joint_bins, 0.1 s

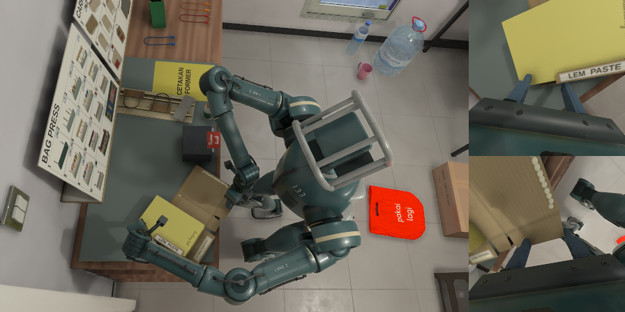R joints 117 15 -110 131 -84 61 -16, 274 -10 37, 8 9 -99, -79 -60 -12, 67. L joints 96 16 -98 51 115 -83 54, 592 77 67, -8 -30 -95, -36 90 -25, 60. Torso joints 264. Base. Camera 488 319 1259, -18 -37 -91, -98 18 12

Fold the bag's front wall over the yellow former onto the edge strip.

130 130 132 126 134 131 124 148 128 128 128 128 128 128 128 138 128 128 128 128
